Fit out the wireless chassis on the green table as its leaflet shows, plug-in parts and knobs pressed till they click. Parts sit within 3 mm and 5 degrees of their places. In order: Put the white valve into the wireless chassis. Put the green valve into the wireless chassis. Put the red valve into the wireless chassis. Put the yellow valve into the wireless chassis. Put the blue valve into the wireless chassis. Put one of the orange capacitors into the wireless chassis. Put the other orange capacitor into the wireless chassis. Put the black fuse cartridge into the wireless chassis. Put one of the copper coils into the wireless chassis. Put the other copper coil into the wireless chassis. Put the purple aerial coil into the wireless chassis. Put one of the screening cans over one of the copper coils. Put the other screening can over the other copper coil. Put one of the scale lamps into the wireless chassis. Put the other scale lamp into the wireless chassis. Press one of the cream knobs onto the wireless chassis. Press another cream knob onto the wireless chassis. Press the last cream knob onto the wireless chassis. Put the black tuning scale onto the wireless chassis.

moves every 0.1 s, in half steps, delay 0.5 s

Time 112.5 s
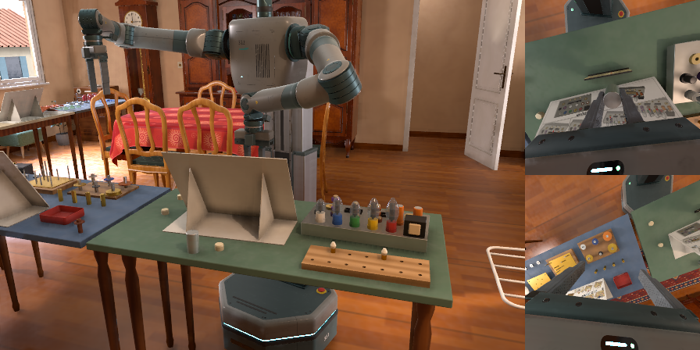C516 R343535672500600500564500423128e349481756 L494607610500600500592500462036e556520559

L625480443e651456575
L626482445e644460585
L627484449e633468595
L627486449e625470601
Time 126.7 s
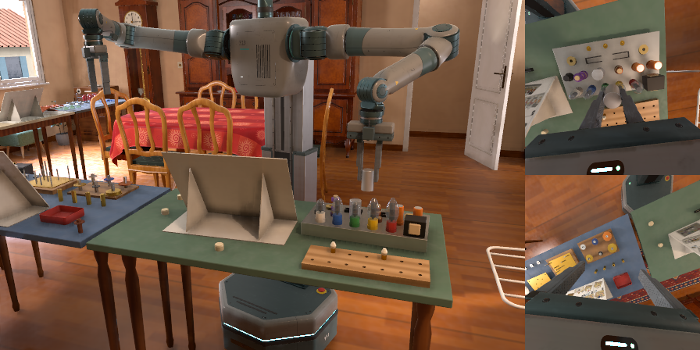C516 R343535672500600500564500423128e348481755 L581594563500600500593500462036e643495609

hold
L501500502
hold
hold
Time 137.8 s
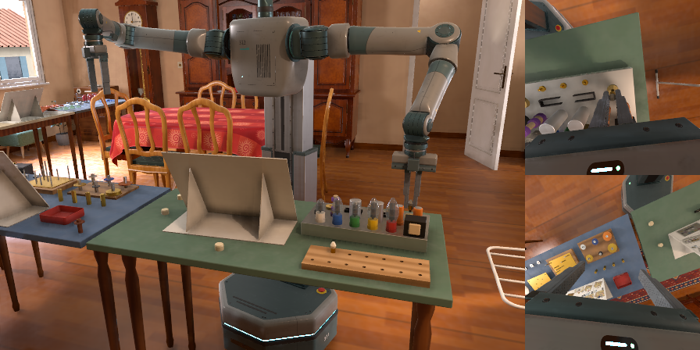C516 R343535672500600500564500423128e348482755 L617621573500600500593500462015e651495624

L499526502e485498466
L499512502e490496476
L499500502e496496491
L499498502e498496493
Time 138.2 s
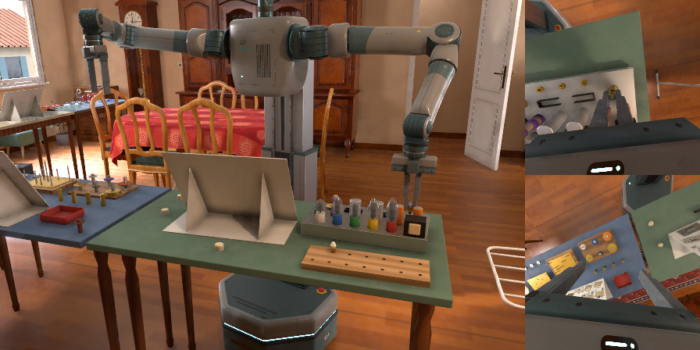C516 R343535672500600500564500423128e348481755 L617623573500600500593500462015e650494622

hold
hold
hold
hold
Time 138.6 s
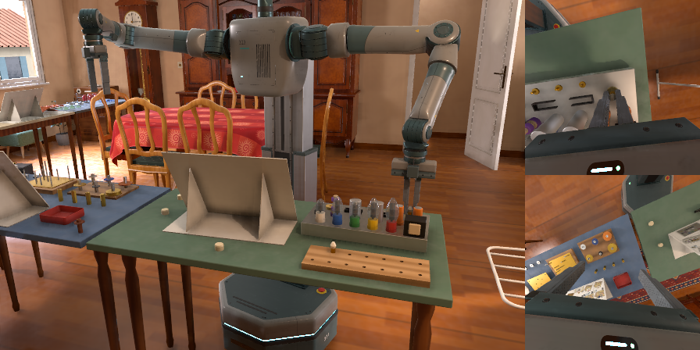C516 R343535672500600500564500423128e348481755 L617626573500600500593500462015e648493617

L499496502500500500515
L499496502500500500514
hold
hold
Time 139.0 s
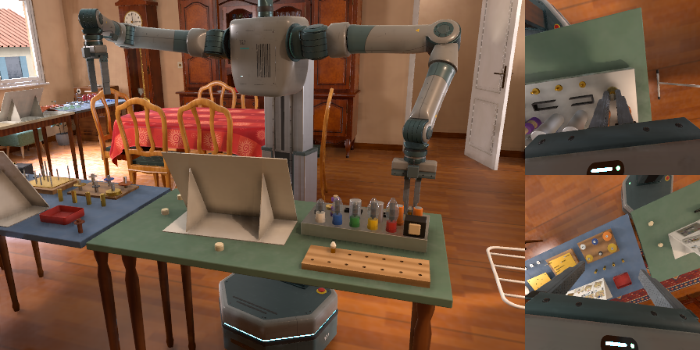C516 R343535672500600500564500423128e348481755 L617626573500600500593500462015e648493617

hold
L500494500
L500472500
L496446499
L484416491
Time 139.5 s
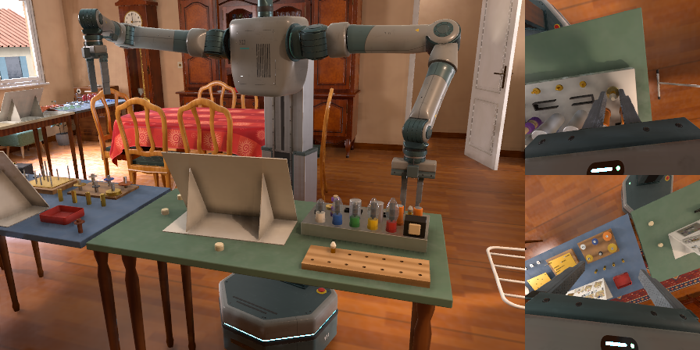C516 R343535672500600500564500423128e348481755 L617626573500600500593500462030e648493617

L464398481
L442398464500498500500e505496512
L420410452e491508481
L403432439500498500500e476518445
L392454433500498500500e465520421
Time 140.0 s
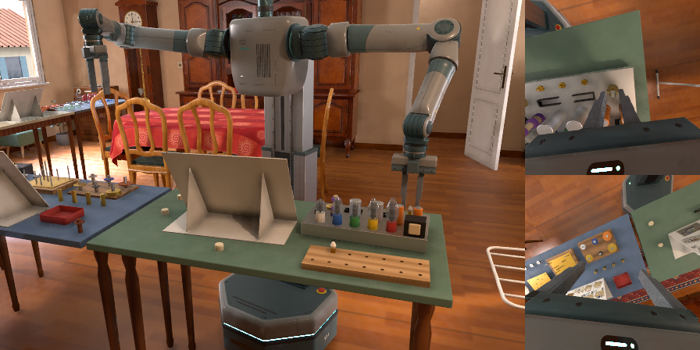C516 R343535671500600500564500423128e348481755 L616621572500600500593500462029e649492620

L387472430500498500500e453522403
L385486429500496500500
L385498429
L383508429
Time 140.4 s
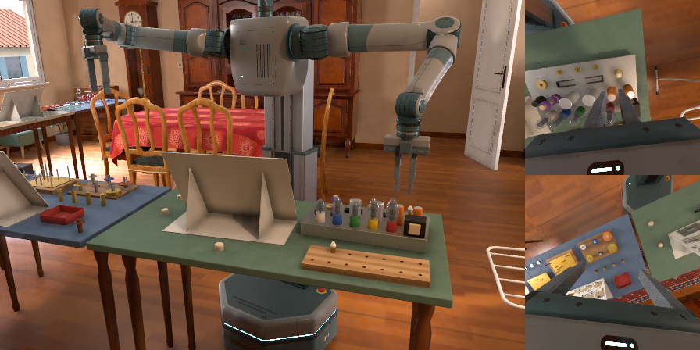C516 R343535672500600500564500423128e348481755 L606604566500600500593500463029e650490623

L385518431500498500500
L387528432
L388538432498496499500
L394548436e396526405
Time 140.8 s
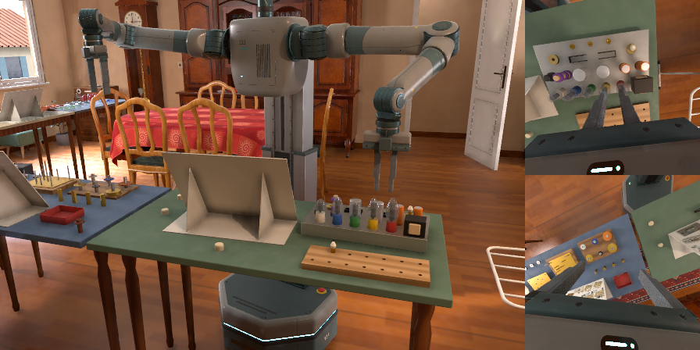C516 R343535671500600500564500423128e348481755 L587600554500600500594500465029e643493609

L403562441e395532416
L417574449498498501500e398536427
L444582465
L470578483
